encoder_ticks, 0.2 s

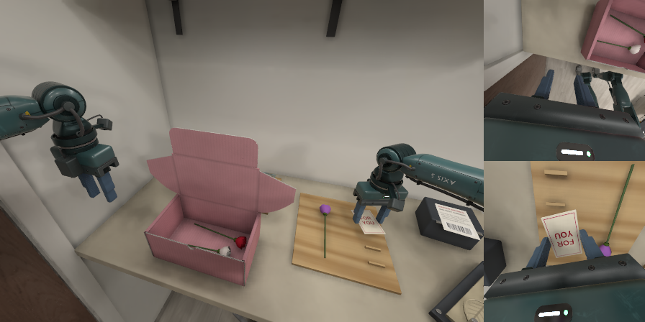R joints 81 47 -93 68 -93 80 -159, 553 -356 75, 0 -1 -100, -1 100 -1, 57. L joints 103 59 -97 95 -83 94 -160, 474 326 229, -1 0 -100, -28 -96 0, 40. Torso joints 381. Base. Camera 118 2 549, 84 2 -54, 2 -100 0
2969,2584,995,2821,994,2954,235,57,3220,2721,949,3130,1108,3122,223,40,381,0,0,2048

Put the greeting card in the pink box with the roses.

2970,2584,996,2821,995,2955,235,55,3220,2721,949,3130,1108,3122,223,40,381,0,0,2048
